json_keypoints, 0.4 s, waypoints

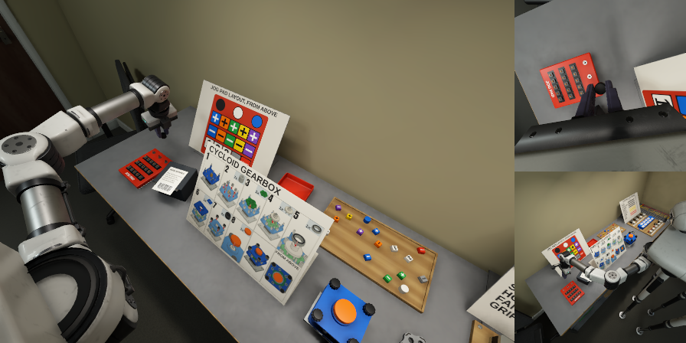R 669 506 149, 3 33 -95, 100 -9 0, 20. Base. Camera 341 -230 727, 53 42 -74, 64 -77 2
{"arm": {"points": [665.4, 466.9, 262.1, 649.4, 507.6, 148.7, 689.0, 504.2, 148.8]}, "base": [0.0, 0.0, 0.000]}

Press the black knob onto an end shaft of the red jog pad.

{"arm": {"points": [634.6, 527.7, 206.8, 618.8, 567.8, 93.7, 650.6, 567.9, 93.8]}, "base": [-0.2, 0.0, 0.000]}
